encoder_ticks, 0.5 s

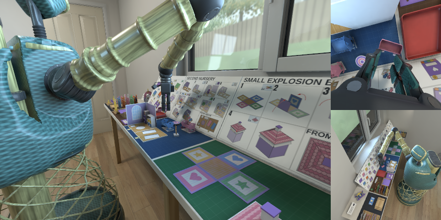R joints 145 58 31 132 -73 -67 -70, 531 -292 90, -2 3 -100, 81 59 0, 36. Torso joints 440. Camera -195 -868 304, 76 61 -24, 62 -79 -5
3701,2712,2403,3552,1216,1291,1248,36,440

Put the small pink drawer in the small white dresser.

3702,2713,2403,3553,1215,1291,1248,32,440
